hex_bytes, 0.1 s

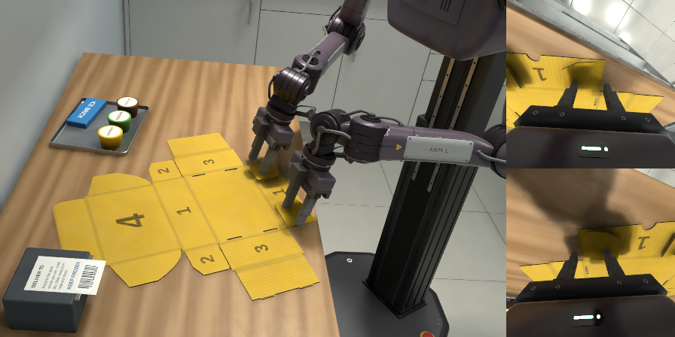R 88 759 1085, -25 96 -8, 39 3 -92, 50. L 163 759 910, -23 97 -13, 40 -3 -92, 49. Base. Camera 784, 6 58 81, 100 -10 0

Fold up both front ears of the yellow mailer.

7D87F27768008008008BA7D480977B8008008008CA800800800
